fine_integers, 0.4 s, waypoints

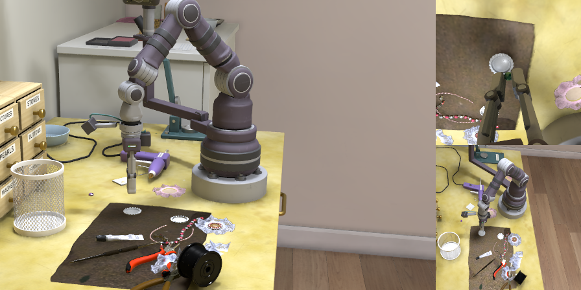R 246 -14 873, 0 0 -100, -46 -89 0, 9. Camera 881 1045 1337, -60 -74 -29, -78 62 4
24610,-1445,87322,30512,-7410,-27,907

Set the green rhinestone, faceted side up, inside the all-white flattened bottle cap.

25030,-699,86922,30627,-7038,92,652
